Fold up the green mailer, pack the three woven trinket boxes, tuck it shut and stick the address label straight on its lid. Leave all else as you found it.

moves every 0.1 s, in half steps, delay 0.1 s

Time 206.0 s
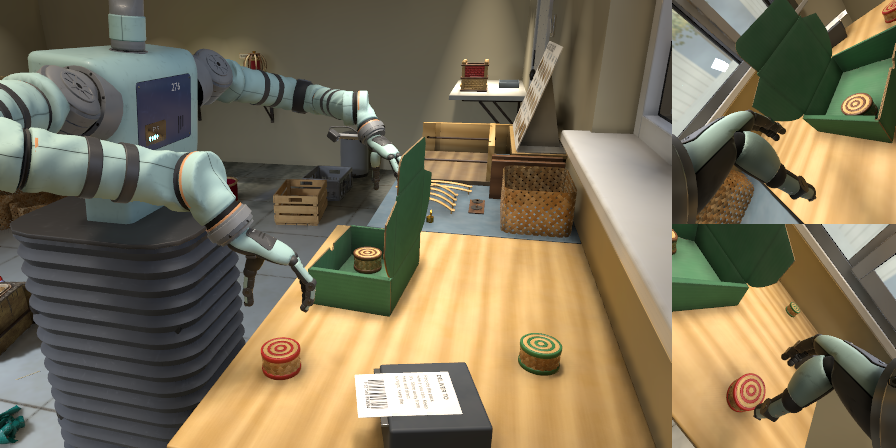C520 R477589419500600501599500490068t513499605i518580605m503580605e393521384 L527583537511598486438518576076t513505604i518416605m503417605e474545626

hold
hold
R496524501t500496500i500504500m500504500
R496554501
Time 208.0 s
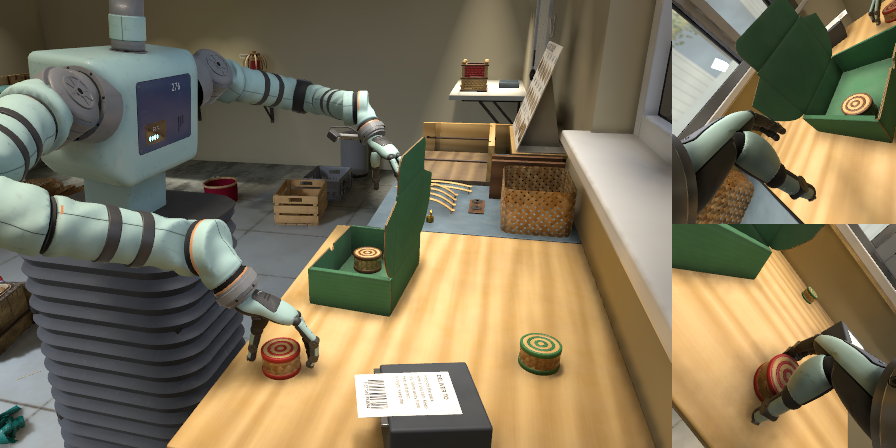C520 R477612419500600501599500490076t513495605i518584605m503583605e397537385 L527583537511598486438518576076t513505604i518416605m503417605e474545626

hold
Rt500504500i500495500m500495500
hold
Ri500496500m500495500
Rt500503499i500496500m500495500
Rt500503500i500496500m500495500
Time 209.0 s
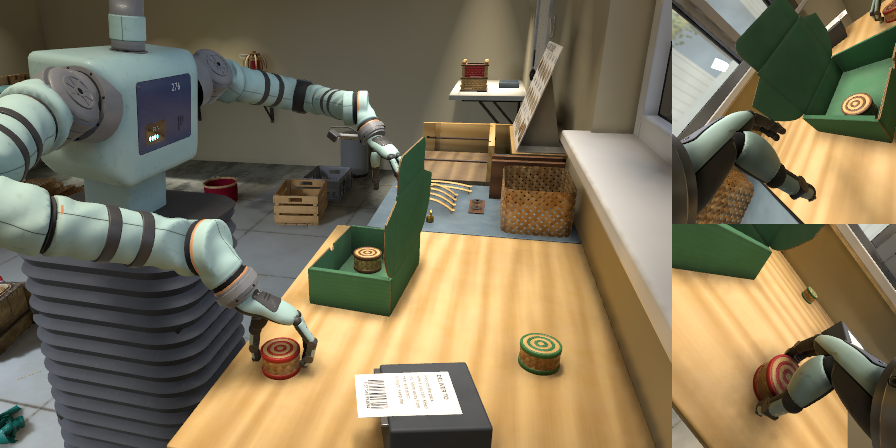C520 R477612419500600501599500490058t513503605i518574606m503573605e397537385 L527583537511598486438518576076t513505604i518416605m503417605e474545626

Rt499499500i500496500m500501500
Ri500496500m500501500
Rt500501500i500500499m500499500
Rt500506500i500499500m500497500
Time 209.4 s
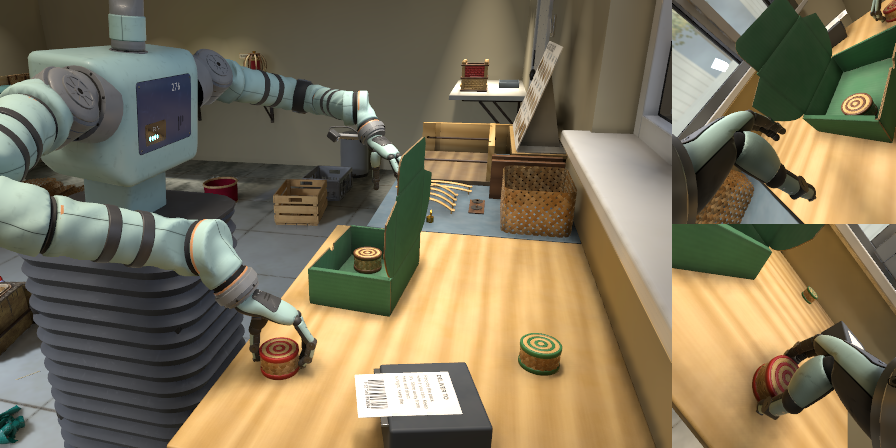C520 R477612419500600501599500490055t513503605i518570606m503572605e397537385 L527583537511598486438518576076t513505604i518416605m503417605e474545626

Rt501511500i500496500m500496500
Rt501512500i500493500m500496499
hold
R498484501t500511499i500493499m500494499
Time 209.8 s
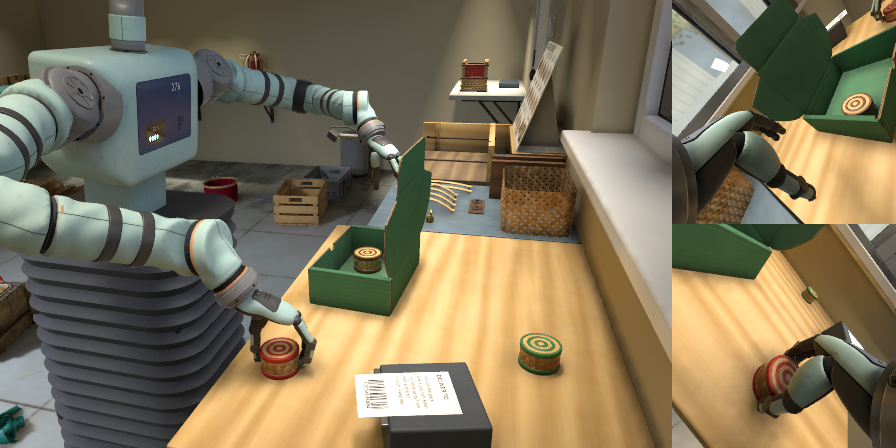C520 R477612419500600501599500490053t513505605i518570605m503571605e397537385 L527583537511598486438518576076t513505604i518416605m503417605e474545626

R498462501
R498444501
R498430501t501512500i499494500m500496500
R498422501
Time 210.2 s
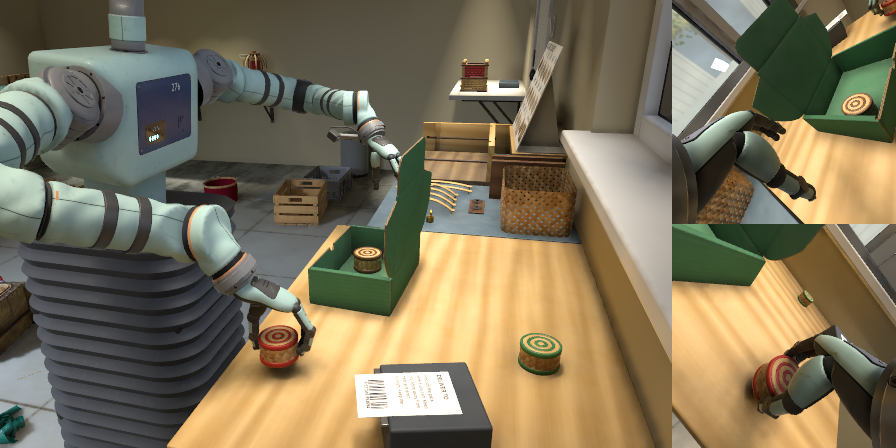C520 R477605419500600500599500490052t513505604i518569605m503570605e396532384 L527583537511598486438518576076t513505604i518416605m503417605e474545626

R498420501
R499438503
R499470503
hold
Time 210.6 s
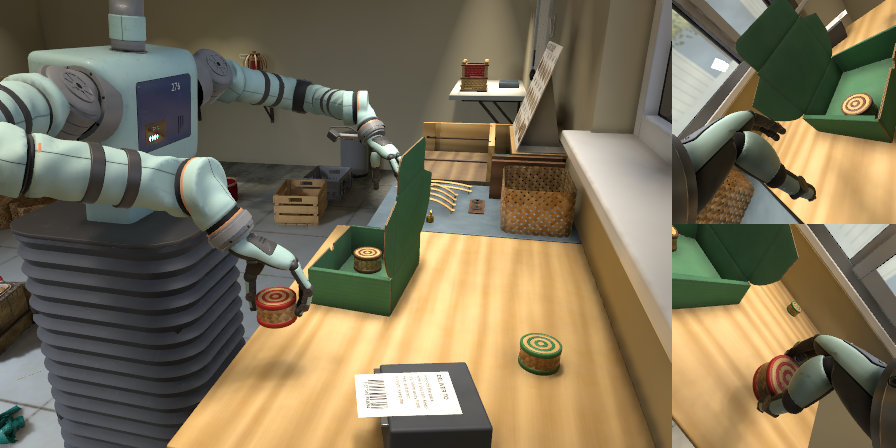C520 R477590419500600500599500490052t514506605i517570605m503571606e394522384 L527583537511598486438518576076t513505604i518416605m503417605e474545626

hold
hold
hold
R520496538
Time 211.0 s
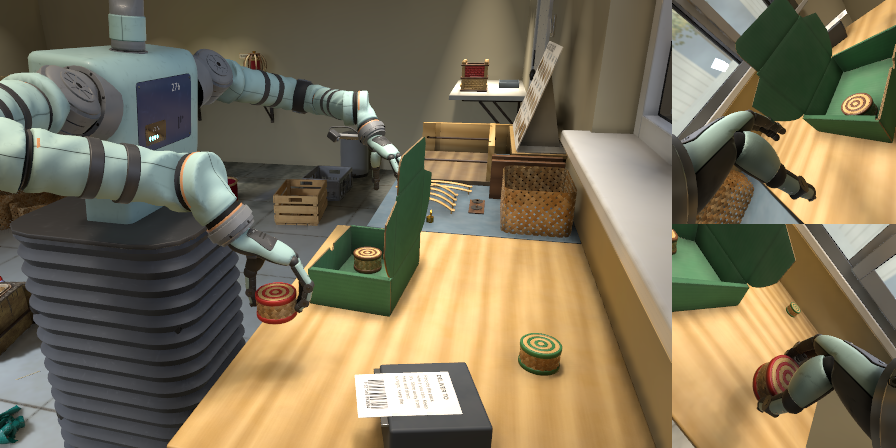C520 R477589419500600501599500490052t514506605i517570605m503571606e394521384 L527583537511598486438518576076t513505604i518416605m503417605e474545626

R541496575
R551496587500498500500
R551496587t499511500i500493500m501495499e593548523
R549498587e593542529
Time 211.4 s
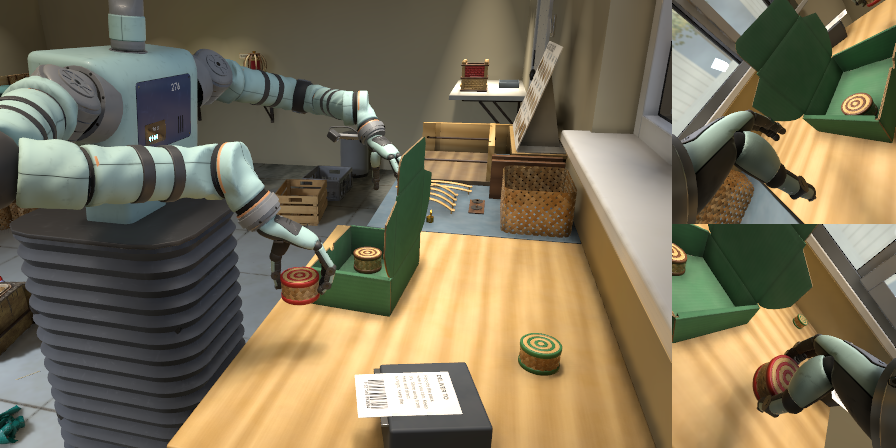C520 R486589434499600501600501491052t514506605i517570605m503571606e406531385 L527583537511598486438518576076t513505604i518416605m503417605e474545626

R546496586
R546496586
R547496588
R548496585
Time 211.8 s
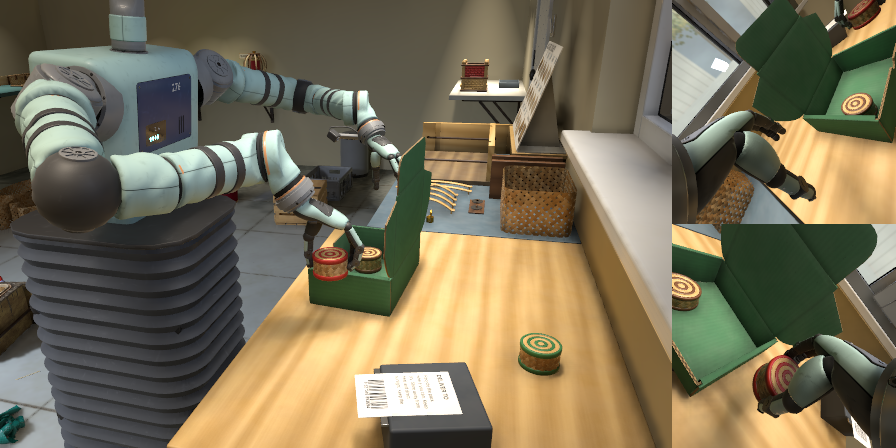C520 R497589453499600501600501491052t513505605i518569606m504571605e427539394 L527583537511598486438518576076t513505604i518416605m503417605e474545626

R548496585
R548496585499498498500
R546496586
R546496586
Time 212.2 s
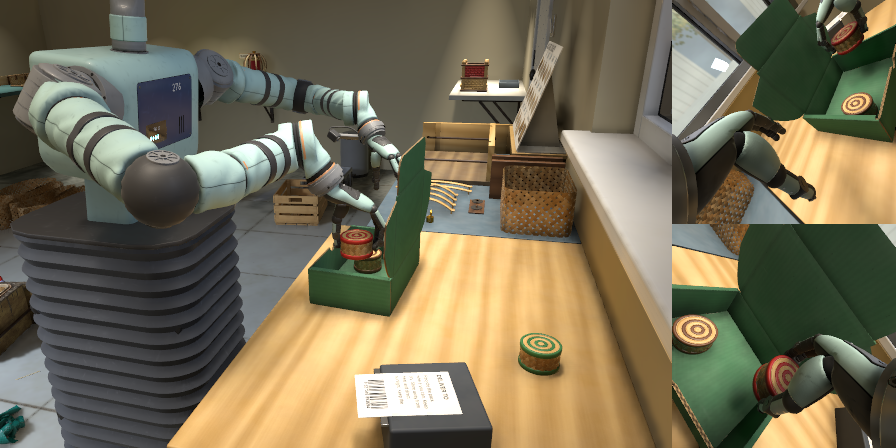C520 R509589473499600500600501491052t513505605i518569606m504571605e445544408 L528583537511598486438518576076t513505604i518416605m503417605e474545626

R544502578t501512499m500495499
R525528547
R506552513
R497562497
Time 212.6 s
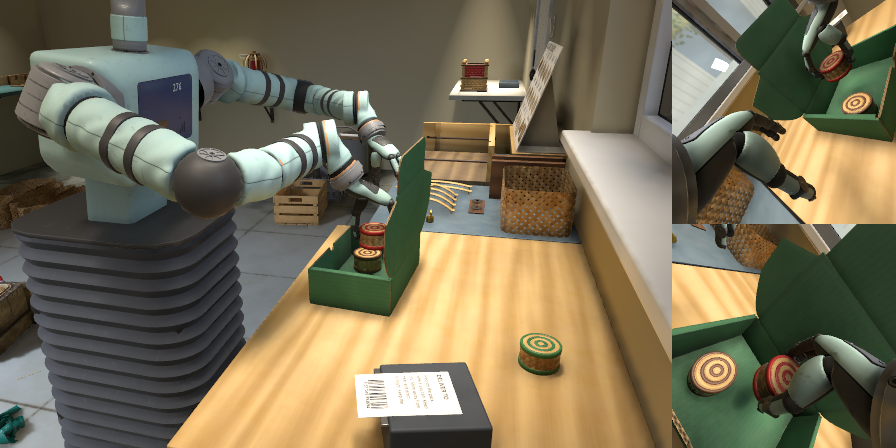C520 R516594487499600500600501491052t513505605i518570606m504570605e455547423 L528583537511598486438518576076t513505604i518416605m503417605e474545626

R496560495e491528505
R497548497
R497538499
R498532501
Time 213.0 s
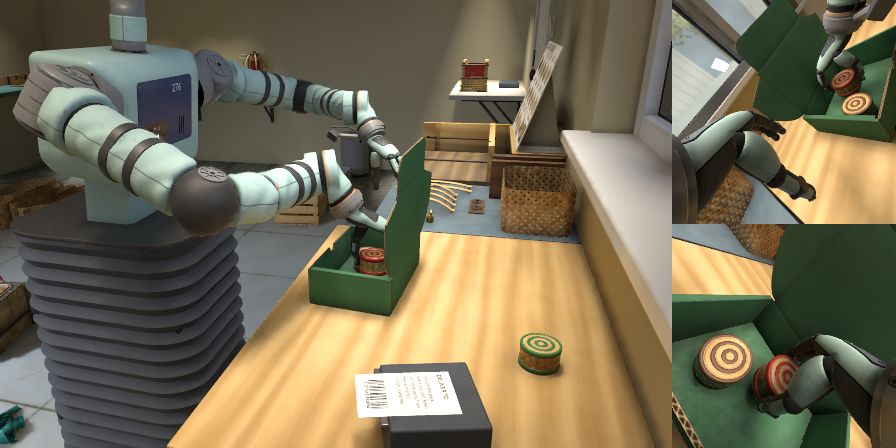C520 R516606486500600500600500491052t513505604i518570606m504570605e453553425 L527583537511598486438518576076t513505604i518416605m503417605e474545626

R497526499
R497514499
hold
hold
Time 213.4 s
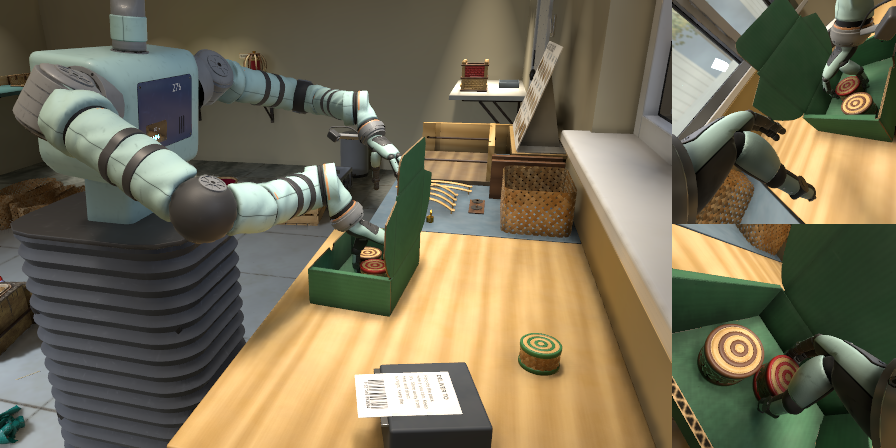C520 R516611486500600500600500491052t513505604i518570606m504570605e452557426 L527583537511598486438518576076t513505604i518416605m503417605e474545626

hold
hold
hold
R497496497
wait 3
Rt501506500i500497500m500498500
Rt499500500i500499500m500499500
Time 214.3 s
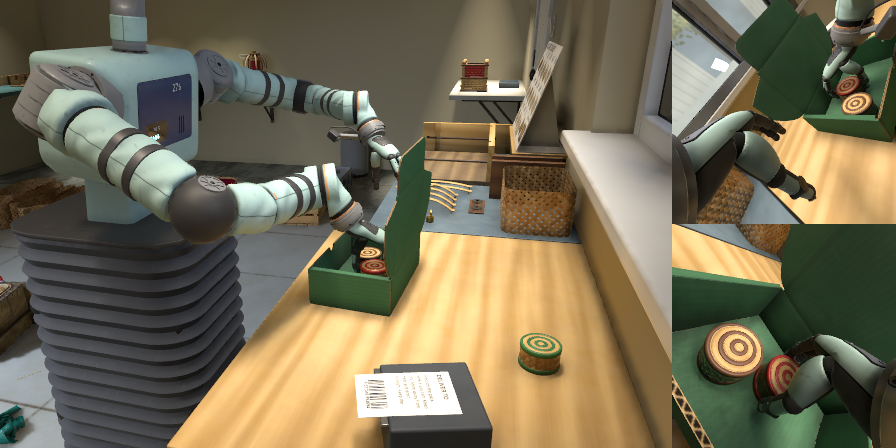C520 R516611486500600500600500491052t513505604i518570606m504570605e452557425 L527583537511598486438518576076t513505604i518416605m503417605e474545626

Rt500499500i500501500m500501500
Rt500499500i500502500m500502500
Rt500498500i500503500m500503500
Rt500497500i500503500m500503500
